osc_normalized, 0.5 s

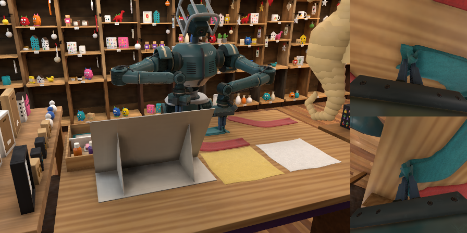R 312 -203 70, -1 -1 -100, 76 65 -2, 6. L 409 1 16, -1 -1 -100, -1 -100 1, 8. Base. Camera 1632 -662 560, -90 30 -33, 32 95 -1

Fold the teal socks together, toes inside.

[0.206, 0.213, 0.016, 0.009, 0.000, 0.181, 0.90, 0.000, 0.000, 0.000, 0.000, 0.000, 0.000, 0.87, 0.000, 0.000, 0.000]
